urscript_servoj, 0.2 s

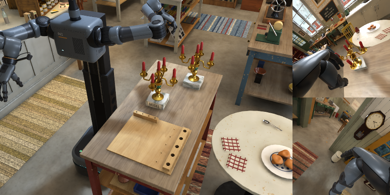R joints 79 45 -47 90 -123 91 -127, 607 -26 423, 0 0 -100, 100 0 0, 96, tips 17 -13 122, 29 106 123, 6 107 125, -18 107 121. L joints -55 97 -130 118 115 101 73, -353 465 401, 0 3 -100, 28 -96 -2, 38, tips 16 -20 124, 26 -74 125, 6 -74 124, -13 -40 66. Torso joints 795. Base. Camera 1306 944 1205, -72 -28 -63, -36 93 0
servoj([1.3797, 0.7814, -0.8280, 1.5656, -2.1456, 1.5926, -2.2174]) # right
rq_move(0) # right
set_thumb([0.017, -0.013, 0.122]) # right
set_index([0.029, 0.106, 0.123]) # right
set_middle([0.006, 0.107, 0.125]) # right
set_ring([-0.018, 0.107, 0.121]) # right
servoj([-0.9586, 1.6912, -2.2750, 2.0595, 2.0059, 1.7606, 1.2725]) # left
rq_move(155) # left
set_thumb([0.016, -0.020, 0.124]) # left
set_index([0.026, -0.074, 0.125]) # left
set_middle([0.006, -0.074, 0.124]) # left
set_ring([-0.013, -0.040, 0.066]) # left
set_torso([0.795])
set_base([0.000, 0.000, 0.0000])

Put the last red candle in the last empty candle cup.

servoj([-0.9894, 1.6906, -2.2955, 2.1299, 1.9669, 1.7734, 1.2896]) # left
set_thumb([0.017, -0.020, 0.124]) # left
set_index([0.026, -0.073, 0.125]) # left
set_middle([0.006, -0.073, 0.124]) # left
set_base([0.000, 0.000, -0.0003])
